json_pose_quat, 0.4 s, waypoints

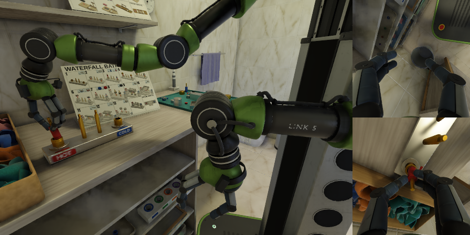R 682 136 110, -8 -2 -100, -99 -10 8, 10, tips 0 -14 145, 12 13 145, -12 13 146. L 210 221 -28, 37 -1 -93, -93 0 -37, 60, tips 0 39 145, 12 -38 146, -12 -38 146. Base. Camera 190 518 314, 21 -91 -36, -98 -22 -2
{"right": {"position": [0.682, 0.136, 0.110], "rotation": [0.033, 0.740, -0.672, -0.025], "gripper": 0.010, "thumb": [0.000, -0.014, 0.145], "index": [0.012, 0.013, 0.145], "middle": [-0.012, 0.013, 0.146]}, "left": {"position": [0.210, 0.221, -0.028], "rotation": [0.133, -0.693, 0.695, -0.137], "gripper": 0.060, "thumb": [0.000, 0.039, 0.145], "index": [0.012, -0.038, 0.146], "middle": [-0.012, -0.038, 0.146]}, "base": [0.000, 0.000, 0.000]}

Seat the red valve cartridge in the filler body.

{"right": {"position": [0.680, 0.135, 0.108], "rotation": [0.033, 0.739, -0.672, -0.028], "gripper": 0.000, "thumb": [0.000, 0.000, 0.139], "index": [0.012, 0.004, 0.142], "middle": [-0.012, 0.001, 0.141]}, "left": {"position": [0.211, 0.221, -0.028], "rotation": [0.134, -0.693, 0.695, -0.136], "index": [0.012, -0.039, 0.146], "middle": [-0.012, -0.039, 0.146]}}
